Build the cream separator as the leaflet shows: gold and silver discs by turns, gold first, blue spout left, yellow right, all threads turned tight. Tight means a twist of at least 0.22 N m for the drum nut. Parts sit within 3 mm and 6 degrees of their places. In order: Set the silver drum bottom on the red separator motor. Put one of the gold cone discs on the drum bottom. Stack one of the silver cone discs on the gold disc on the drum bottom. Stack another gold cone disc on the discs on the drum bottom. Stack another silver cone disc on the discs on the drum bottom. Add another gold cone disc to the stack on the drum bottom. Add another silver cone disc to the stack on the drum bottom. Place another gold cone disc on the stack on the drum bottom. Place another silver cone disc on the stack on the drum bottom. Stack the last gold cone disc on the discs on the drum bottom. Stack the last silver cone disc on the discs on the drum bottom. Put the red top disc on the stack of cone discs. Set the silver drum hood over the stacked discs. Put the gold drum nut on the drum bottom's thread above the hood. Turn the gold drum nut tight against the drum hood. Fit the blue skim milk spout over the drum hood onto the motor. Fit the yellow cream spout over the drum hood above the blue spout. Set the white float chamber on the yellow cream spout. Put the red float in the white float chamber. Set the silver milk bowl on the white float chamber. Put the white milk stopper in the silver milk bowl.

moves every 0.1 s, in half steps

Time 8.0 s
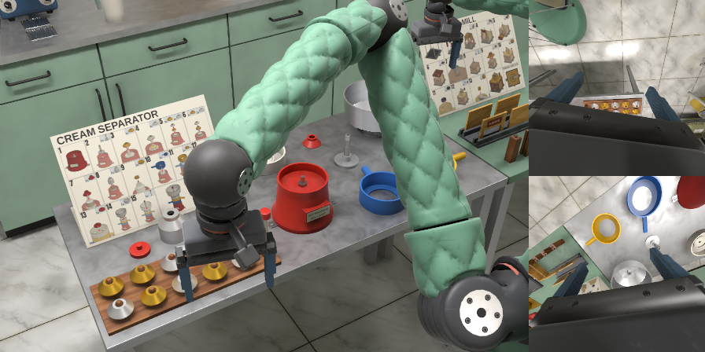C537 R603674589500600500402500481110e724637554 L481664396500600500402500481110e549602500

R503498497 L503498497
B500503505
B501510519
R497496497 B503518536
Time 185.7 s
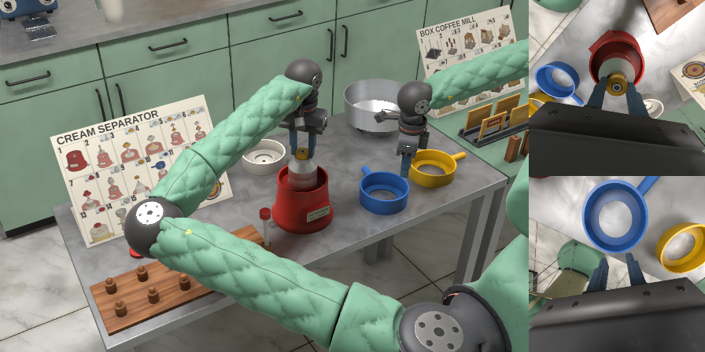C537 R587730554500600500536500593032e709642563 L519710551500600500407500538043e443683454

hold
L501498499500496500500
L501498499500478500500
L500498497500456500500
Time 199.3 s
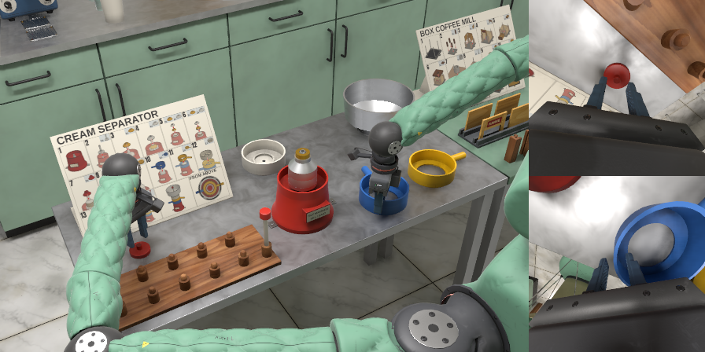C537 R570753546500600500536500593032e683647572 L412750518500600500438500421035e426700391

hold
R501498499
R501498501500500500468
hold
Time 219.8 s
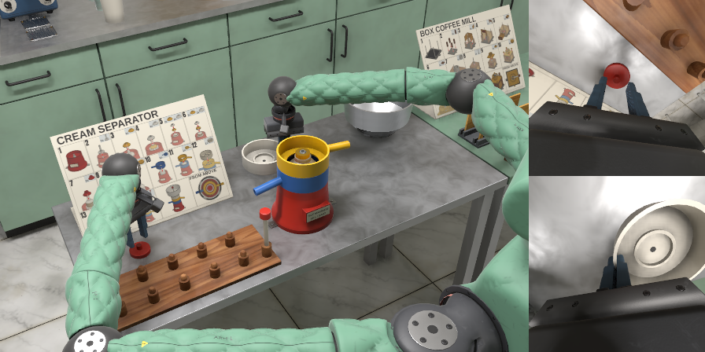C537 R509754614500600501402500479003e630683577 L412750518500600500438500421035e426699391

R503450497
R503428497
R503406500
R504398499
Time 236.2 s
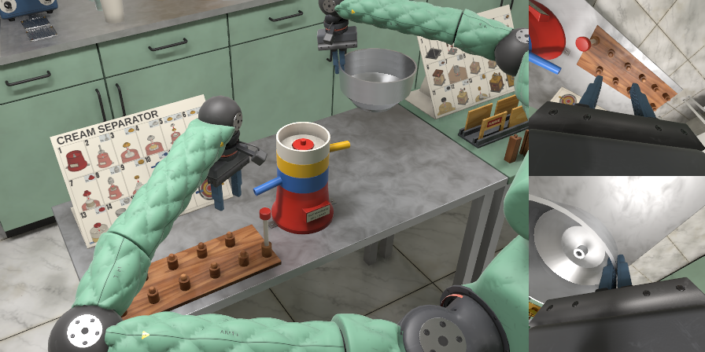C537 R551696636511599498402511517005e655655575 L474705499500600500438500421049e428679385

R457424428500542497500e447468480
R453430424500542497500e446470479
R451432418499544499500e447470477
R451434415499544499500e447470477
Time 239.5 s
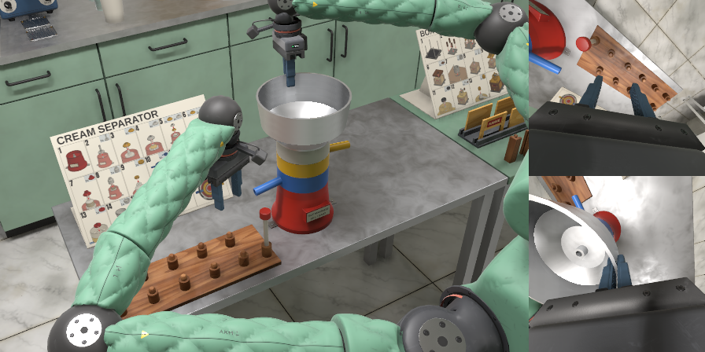C537 R512674576503599489472512595011e635634561 L474705499500600500438500421049e428679386

hold
hold
hold
hold
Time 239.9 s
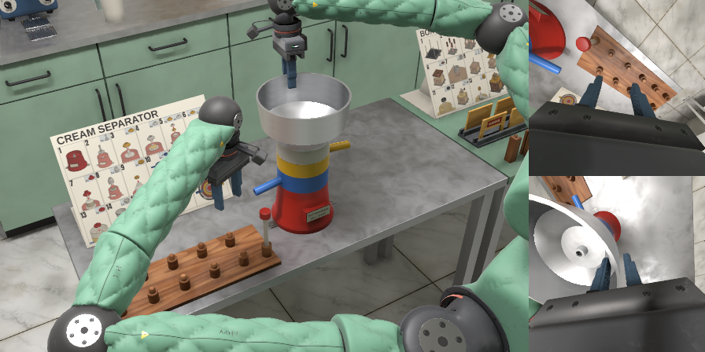C537 R512675576503599488472512595024e635634561 L474705499500600500438500421049e428679386

hold
R503484500 L510500502
R506470500 L517506507
R518450502 L530514513501500501500
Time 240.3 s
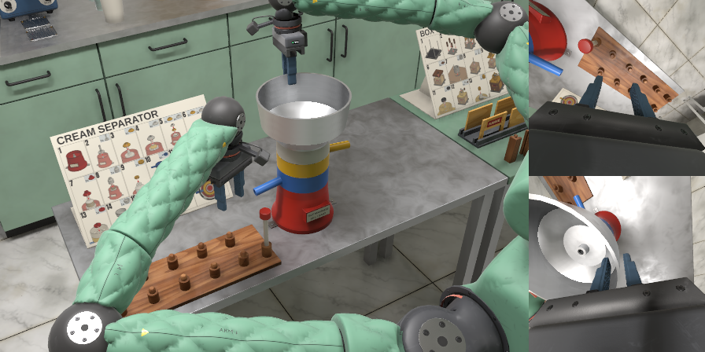C537 R512671576503599488472512595024e635634560 L476706500500600500438500421049e428679387

R538436506500500500540e508480491 L544522520
R568432504503500500540 L558528526
R594440500504500502540 L566534529
R608454498504500502540 L561534529
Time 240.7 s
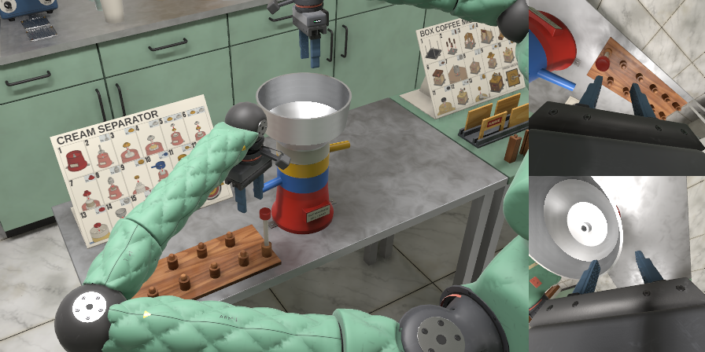C537 R527658577502600490472510596073e647627559 L487713506499600500438500421049e428679396

R613466498506500500540 L551526524e502500544
R614476495506500500528e595494504 L535518515
R614480492506500500500e596498503 L521510508
R614484492504500502500e596504503 L510502502
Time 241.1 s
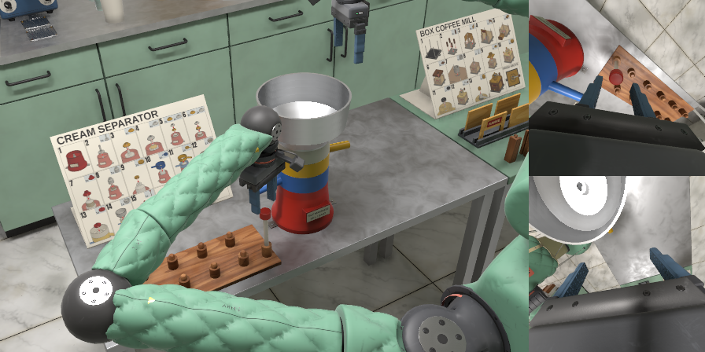C537 R551654576501600495472505596110e670625560 L493717509499600500439500421049e429678402

R618488494504500502500e600510501
R618492494504500502500e601516499 L503496500
R615492494504500499500e595518496
R604492493504500499500e581520495
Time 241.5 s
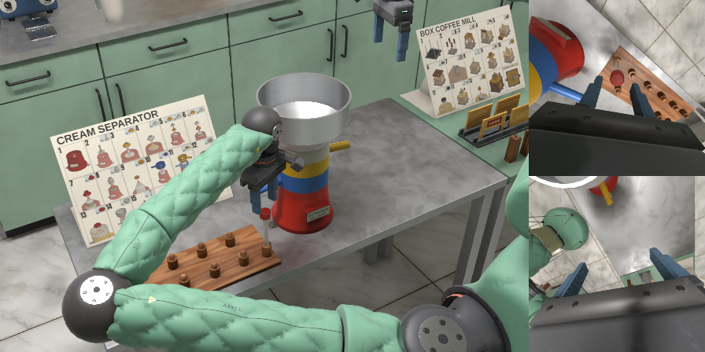C537 R575653575501600498472502596110e694627558 L494717509500600501438500421049e429678403

R587494495503500500500e567518494
R563496495
R540496497500500500500
hold
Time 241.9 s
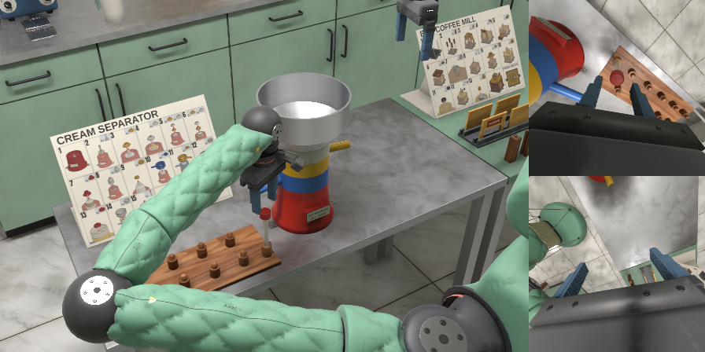C537 R586652574500600500472500596110e707629556 L494717509500600500438500421049e429678402

R507498499
hold
hold
R503496497 L504506499
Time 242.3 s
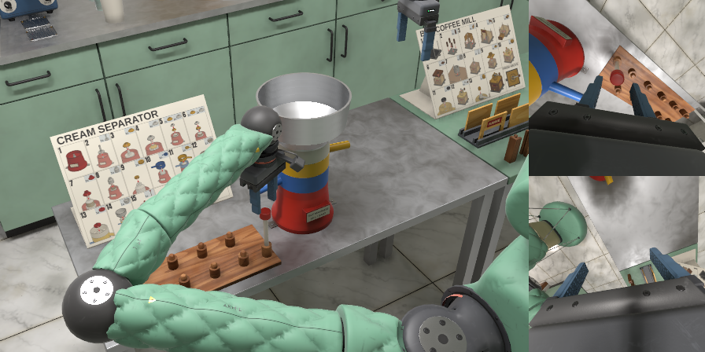C537 R587652574500600499472501596110e708629556 L494717509500600501438500421049e429678403

L506518497
L503534497
L501542499
L501536499
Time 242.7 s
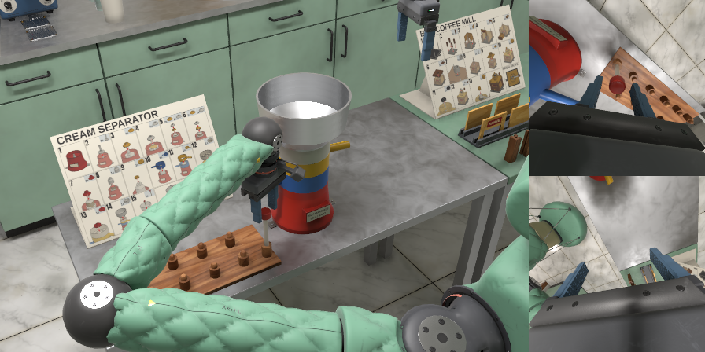C537 R586652574500600499472501596110e707629556 L494725509500600500438500421049e428681402

L503524497
hold
hold
hold
L503498500500500500460
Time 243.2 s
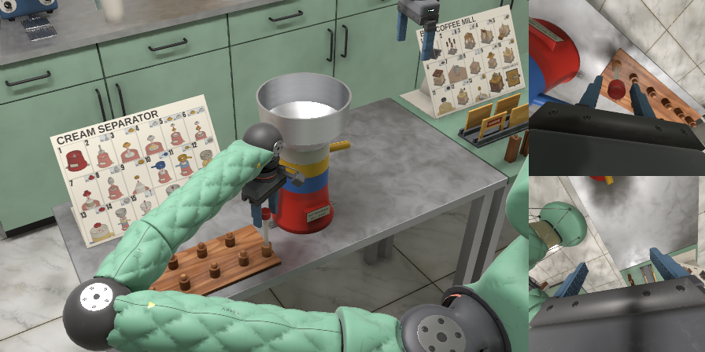C537 R586652574500600499472501596110e707629556 L494727509500600500438500421049e428683402

L503498500500500500460
L501498499500500500460
L501496499500500500460
hold
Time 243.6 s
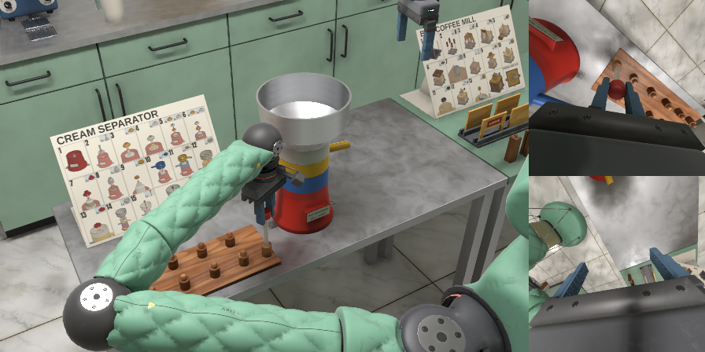C537 R586652574500600499472501596110e707629556 L494727509500600500438500421026e428683402

hold
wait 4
L501486499
L503470500
L504446499e504478510
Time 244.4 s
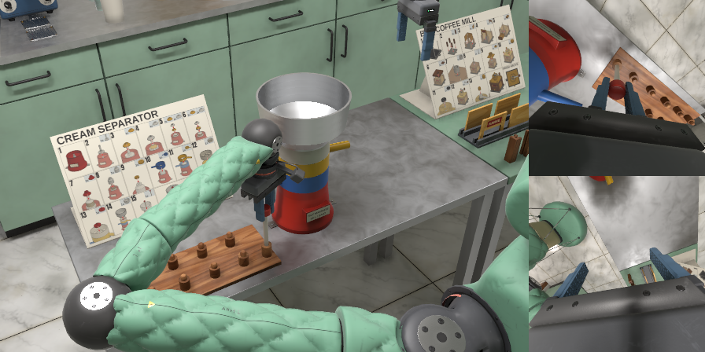C537 R586652574500600499472501596110e707629556 L494724509500600500438500421026e428682402

L503424497e506466510
L501402499
L503392500
L503384500
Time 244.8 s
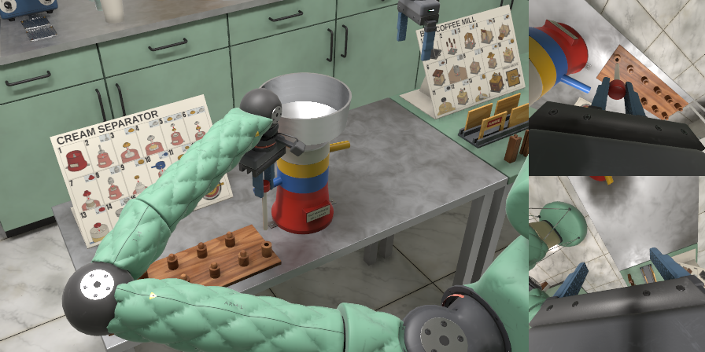C537 R587652574500600499472501596110e708629556 L494704509500600501438500421026e430674403

L503382500e512454519
L503382497e514450519
L504386499e514454522
L505386503e515456529
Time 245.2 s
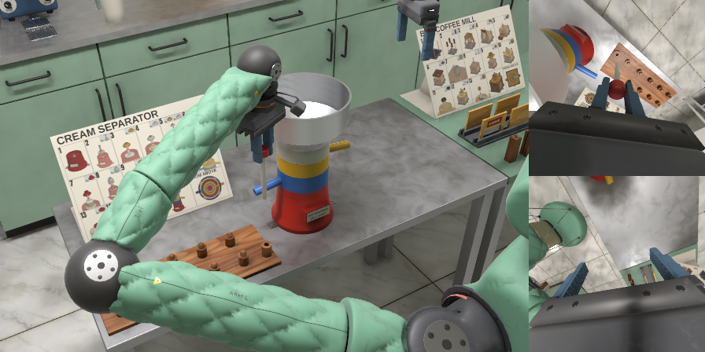C537 R587652574500600499472501596110e707629556 L494679509500600501438500421026e432664406

L507384507e519452534
L512386513e523450541
L514390519e530436537
L520390528e544404528
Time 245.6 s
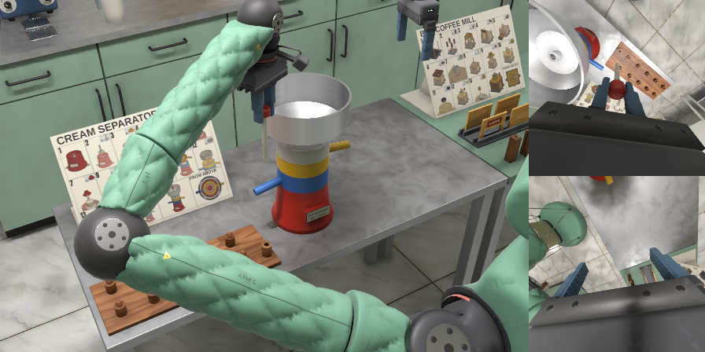C537 R586652574500600499472501596110e707629556 L496656513500600500438500421026e437652412

L526392535e557384519
L532396541e568378519
L534400550e579380523
L536408556e579396537
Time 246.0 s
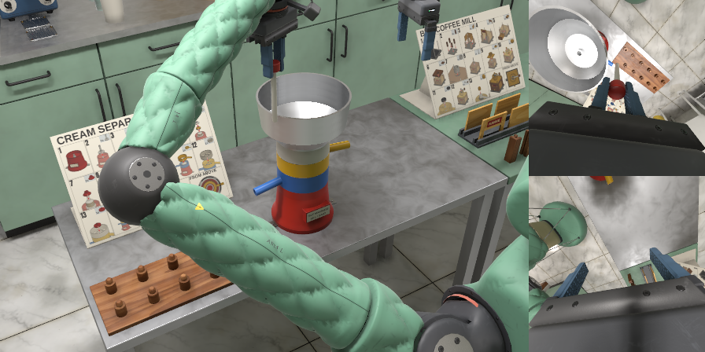C537 R587652574500600499472501596110e708629556 L502635523500600500438500421026e451627414

L539412562e582410550
L541422568e580426560
L545426572e578442575
L544446571e563466583
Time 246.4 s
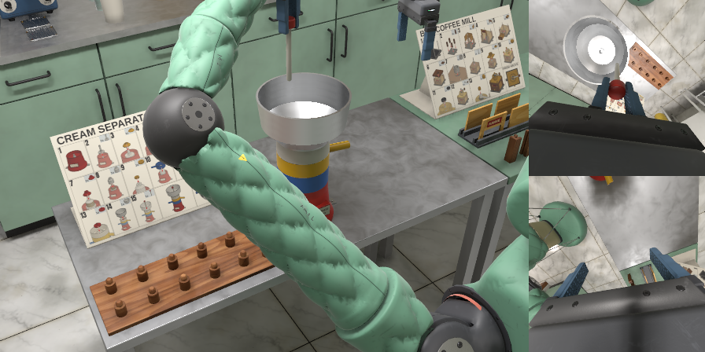C537 R587652575500600499472501596110e707629556 L511619537500600500438500421026e468609424

L543470569e551484581
L535508557e532500568
L527544543e510514550
L517576525e488526532
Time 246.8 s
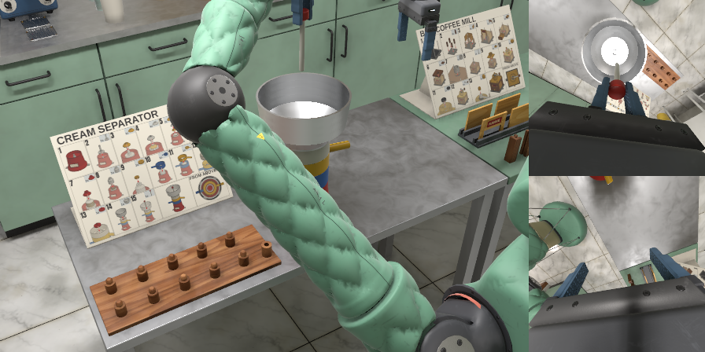C537 R587652575500600499472501596110e707629556 L518623549499600500438500421026e476607436

L508596512e473536521
L503610503e464542514
L501608499e465542512
L500600497e470538511
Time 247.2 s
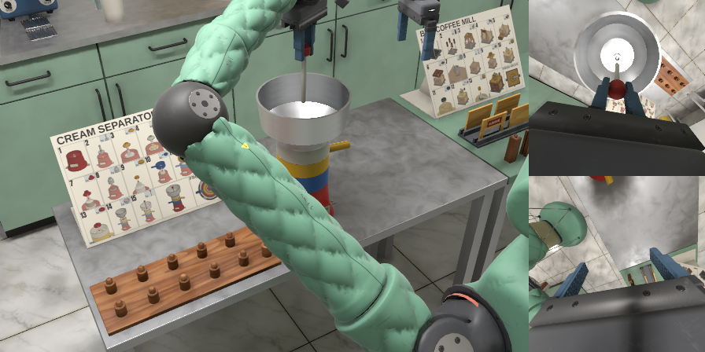C537 R587652575500600499472501596110e708629556 L519646551500600500438500421026e469614437

L499582496e475534511
L502556496e482526513
L502532496e491520514
L500512497e496512514
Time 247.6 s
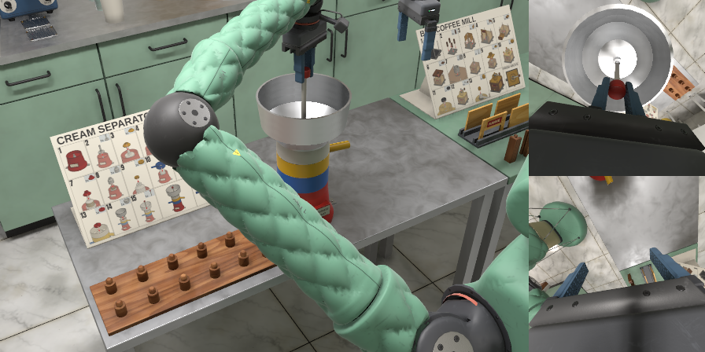C537 R587652575500600499472501596110e708629556 L519657551500600500438500421026e465618437

hold
hold
hold
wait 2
L497498494
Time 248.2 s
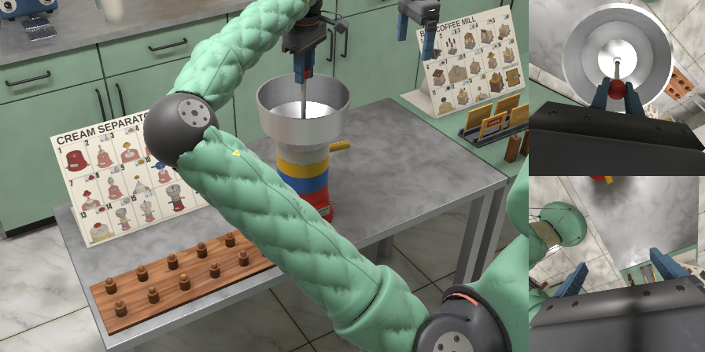C537 R587652575500600499472501596110e708629556 L519657551500600500438500421026e465618437

hold
L496498496
hold
L500498497
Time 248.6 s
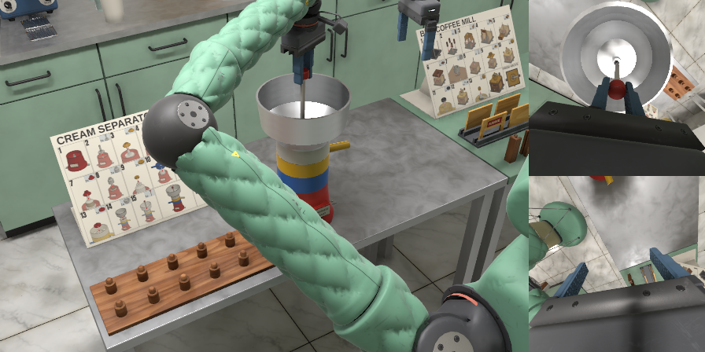C537 R587652575500600499472501596110e708629556 L518657550500600500438500421026e465619437

hold
L501502499
L501510499
L503522497
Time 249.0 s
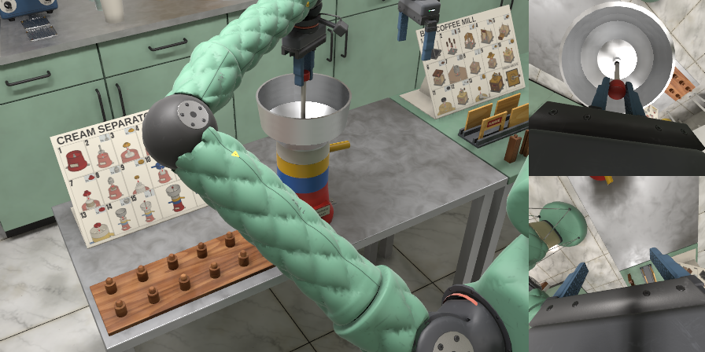C537 R587652575500600499472501596110e708629556 L519659551500600500438500421026e464619437

L500528497
L500528497
L500524497e497512511
L500516497
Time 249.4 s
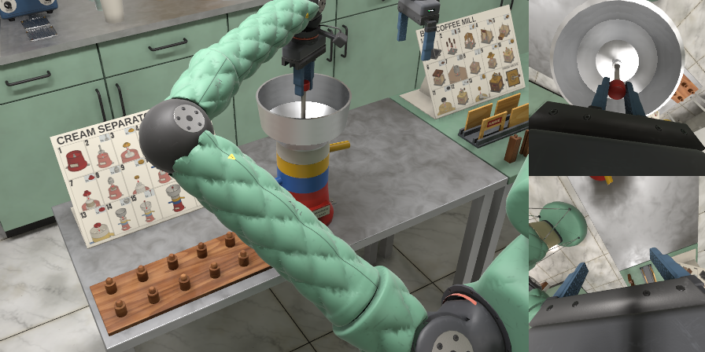C537 R587652575500600499472501596110e708629556 L519666551500600500438500421026e463621437

L500506497
hold
hold
L500498497500500500516
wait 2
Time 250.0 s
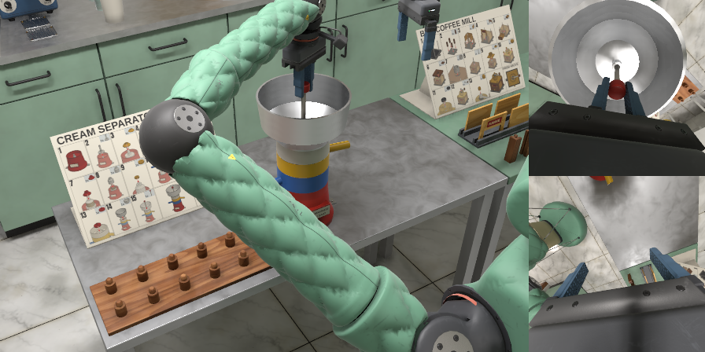C537 R587652575500600499472501596110e708629556 L519666551500600500438500421034e463621437

hold
hold
hold
hold
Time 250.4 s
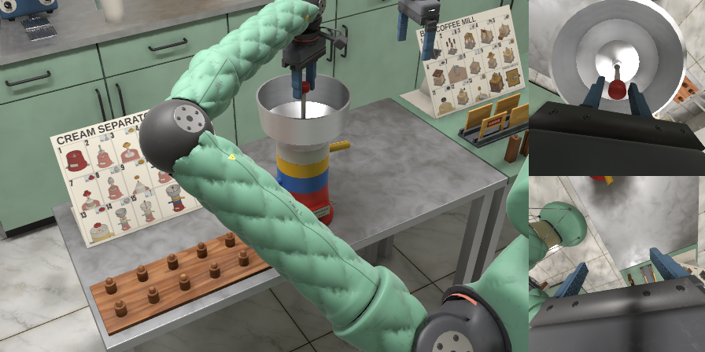C537 R587652575500600499472501596110e708629556 L519666551500600500438500421042e463621437

hold
L500486497
L499472496
L492452491
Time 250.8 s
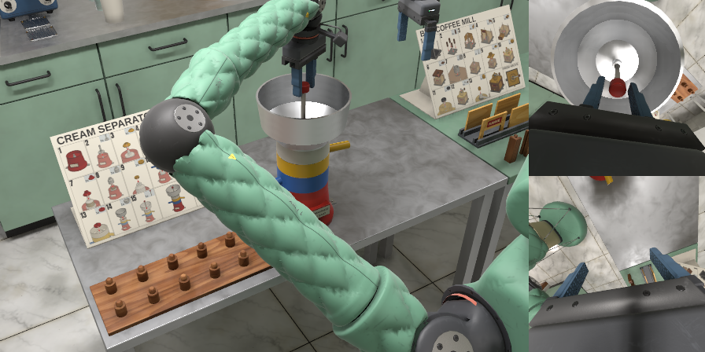C537 R587652575500600499472501596110e708629556 L519664551500600500438500421042e463621437

L481438482500500500540e503490492
L458436465501500499540e492494473
L435446451500500500540e478504458
L419464439500500500540e466518447
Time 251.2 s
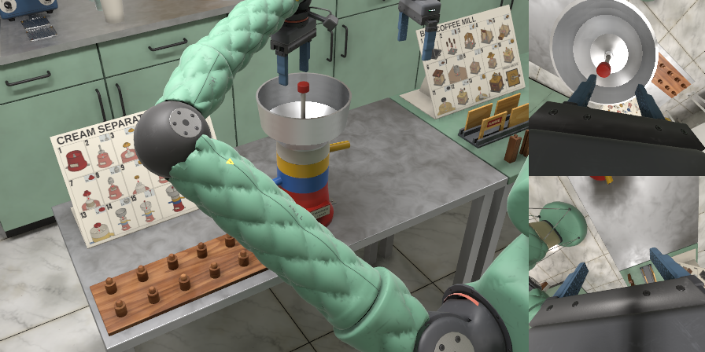C537 R587652575500600499472501596110e708629556 L511652545500600501438501421081e461619429

L413480436500500500529e462526443
L408492432e458534441
L410498433e460536440
L413506433e461538441
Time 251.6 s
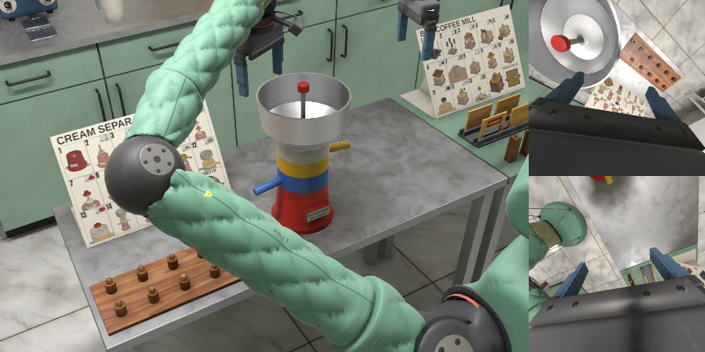C537 R587652574500600499472501596110e708629556 L492650531500600501438501421110e453625414

L413508433e464540441
L412510434e465542443
L415512434e468542446
L425512443e473540455
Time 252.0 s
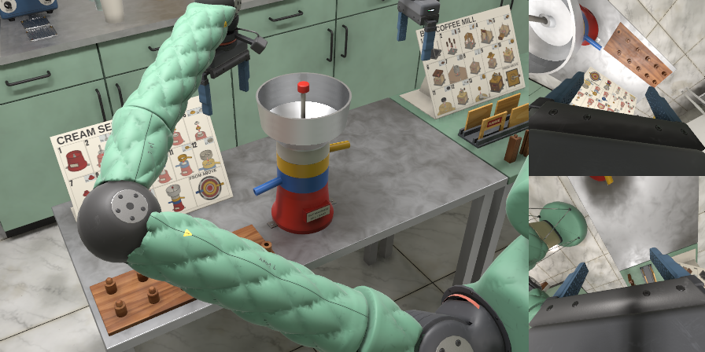C537 R587652574500600499472501596110e708629556 L473653518500600501438501421110e445633399

L439512453e479534465
L461512468e487524482
L480510483e492516494
L495506494e497508505
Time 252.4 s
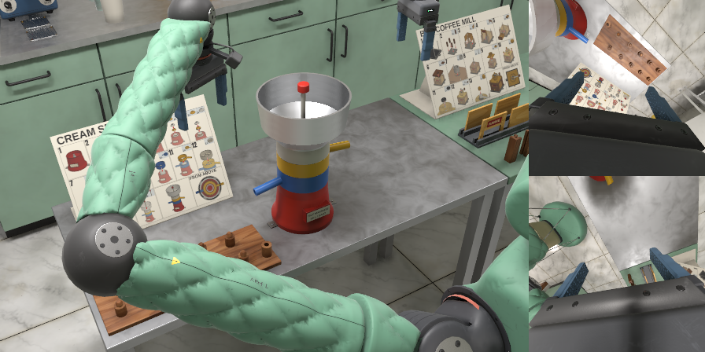C537 R586652574500600499472501596110e708629556 L463656510500600501438501421110e442639391

L500500497
hold
hold
hold
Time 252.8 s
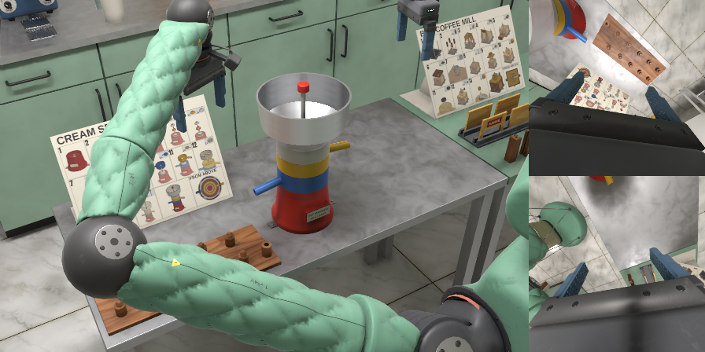C537 R586652574500600499472501596110e707629556 L463656510500600501438501421110e442639391

hold
L506496500
L508496500
hold
hold
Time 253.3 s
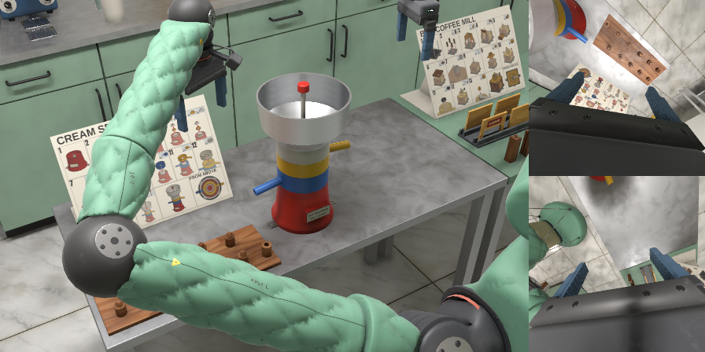C537 R586652574500600499472501596110e707629556 L464656510500600501438501421110e442639391

hold
hold
hold
hold
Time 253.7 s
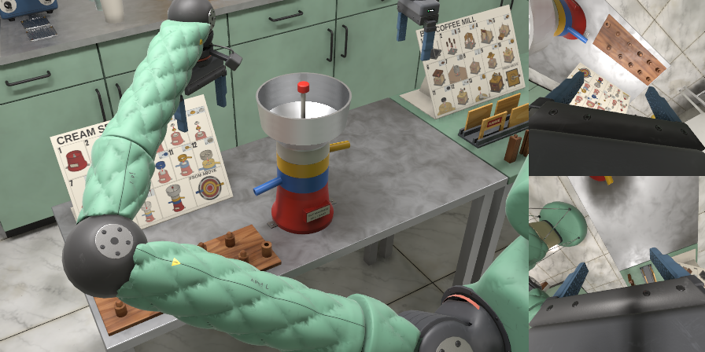C537 R586652574500600499472501596110e707629556 L463656510500600501438501421110e442639391

hold
hold
hold
hold
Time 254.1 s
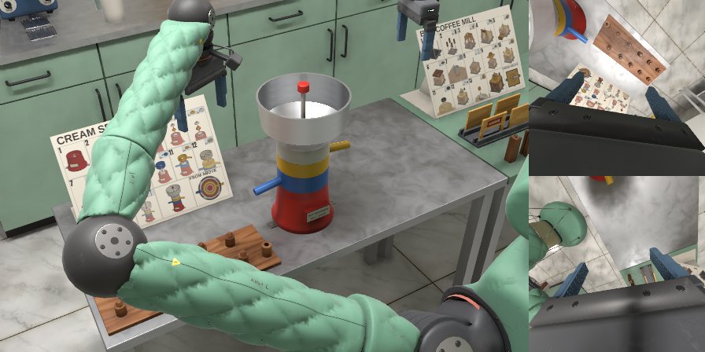C537 R586652574500600499472501596110e707629556 L463656510500600501438501421110e442639391

done
